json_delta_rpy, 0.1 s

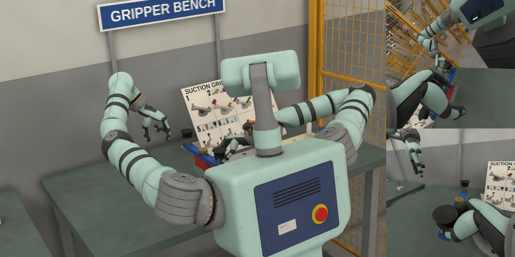R 460 -106 152, 0 71 -71, 100 0 0, 12, tips 14 25 104, 18 50 104, 3 49 105. L 570 58 234, 0 0 -100, 51 86 0, 31, tips 13 -9 104, 13 -70 105, 6 -37 62. Base. Camera -849 681 845, 83 -44 -36, -49 -87 -7

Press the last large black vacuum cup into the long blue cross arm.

{"right": {"position": {"x": -0.2, "y": 0.1, "z": -2.6}, "grip": 0.00}, "left": {"position": {"x": -0.3, "y": 0.0, "z": 0.2}}}
